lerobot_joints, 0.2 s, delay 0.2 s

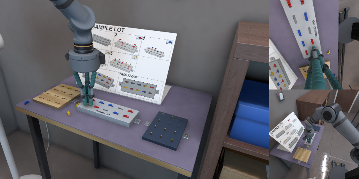R joints -7 30 55 85 -12 46 25, 616 -146 34, 0 0 -100, -86 -51 0, 8. Torso joints 772. Base. Camera 88 -580 441, 81 37 -46, 43 -90 4
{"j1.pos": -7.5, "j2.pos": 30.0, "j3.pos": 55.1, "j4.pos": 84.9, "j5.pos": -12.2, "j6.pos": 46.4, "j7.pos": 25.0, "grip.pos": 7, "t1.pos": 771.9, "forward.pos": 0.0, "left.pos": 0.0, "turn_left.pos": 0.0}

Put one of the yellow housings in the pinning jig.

{"j1.pos": -7.5, "j2.pos": 30.1, "j3.pos": 55.1, "j4.pos": 84.9, "j5.pos": -12.2, "j6.pos": 46.3, "j7.pos": 25.0, "grip.pos": 18, "t1.pos": 771.9, "forward.pos": 0.0, "left.pos": 0.2, "turn_left.pos": 0.0}
